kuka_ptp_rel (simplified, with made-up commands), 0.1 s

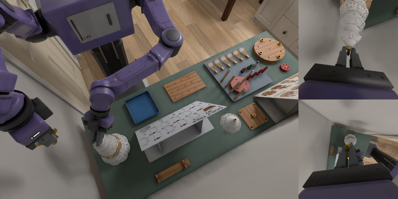R joints 143 -1 17 42 22 -122 -65, 601 -204 588, 9 -17 -98, -88 -47 0, 10. L joints 82 6 98 81 -105 -67 54, 580 -171 324, 50 -50 -71, 70 71 0, 15. Torso joints 816. Camera 768 14 973, -38 10 -92, 39 92 -6

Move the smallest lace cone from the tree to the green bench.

R: PTP_REL {A1 0.08, A2 -0.01, A3 0.00, A4 0.12, A5 -0.03, A6 0.07, A7 0.00}
R: GRIP(0.2)
L: PTP_REL {A1 0.72, A2 -0.08, A3 1.08, A4 0.11, A5 1.26, A6 -1.44, A7 -0.05}
L: GRIP(0.0)
